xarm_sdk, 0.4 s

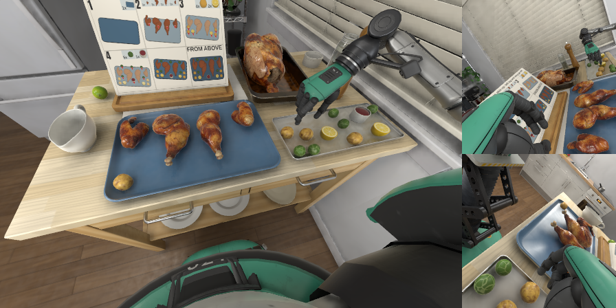R 403 -330 94, 1 0 -100, -16 99 0, 35, tips 15 12 124, 15 81 125, 6 44 74, -10 40 66, -21 39 60. L 529 342 280, 0 -44 -90, -43 81 -39, 14, tips 15 -32 124, 24 -62 125, 6 -61 125, -10 -40 66, -22 -39 60. Base. Head -14 49. Camera 116 -19 413, 55 -16 -82, -25 -97 2
right.set_servo_cartesian([402.7, -330.3, 94.3, 180.0, 0.7, -170.8])
right.set_gripper_position(313)
right.move_thumb(14.9, 12.0, 124.2)
right.move_index(15.3, 81.0, 125.2)
right.move_middle(6.3, 43.6, 73.9)
right.move_ring(-10.0, 40.0, 66.0)
right.move_little(-21.2, 38.8, 59.7)
left.set_servo_cartesian([529.4, 341.5, 279.5, -156.4, -11.0, -156.8])
left.set_gripper_position(125)
left.move_thumb(15.2, -32.4, 124.2)
left.move_index(23.9, -61.5, 125.2)
left.move_middle(6.2, -61.4, 125.4)
left.move_ring(-9.9, -40.1, 65.8)
left.move_little(-21.5, -39.0, 59.5)
base.move(0.0, 0.0, 0.0)
head.move(-14.3, 49.5)

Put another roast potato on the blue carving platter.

right.set_servo_cartesian([406.3, -364.3, 76.5, 180.3, 0.3, -162.6])
right.move_thumb(15.0, 11.8, 124.2)
right.move_index(15.3, 80.6, 125.2)
right.move_middle(6.3, 44.2, 73.3)
right.move_ring(-10.0, 40.1, 65.9)
right.move_little(-20.9, 38.7, 59.7)
left.set_servo_cartesian([529.7, 341.8, 279.3, -156.4, -11.1, -156.8])
left.move_thumb(14.9, -31.7, 123.9)
left.move_index(23.6, -61.4, 125.5)
left.move_middle(6.2, -61.8, 125.4)
left.move_ring(-9.9, -40.1, 66.3)
left.move_little(-21.0, -38.9, 60.0)
base.move(0.0, 0.2, 0.0)
